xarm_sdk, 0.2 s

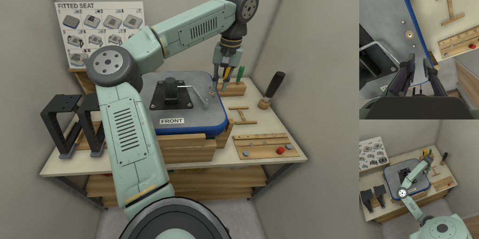R 704 -193 1005, 0 1 -100, -39 -92 -1, 20. Base. Head -4 47. Camera 235 -5 1329, 68 -5 -73, -7 -100 0
arm.set_servo_cartesian([704.3, -193.2, 1005.3, -179.5, 0.3, -23.2])
arm.set_gripper_position(141)
base.move(0.0, 0.0, 0.0)
head.move(-4.0, 47.0)

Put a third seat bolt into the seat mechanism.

arm.set_servo_cartesian([698.3, -245.7, 979.2, -179.3, 0.1, -26.3])
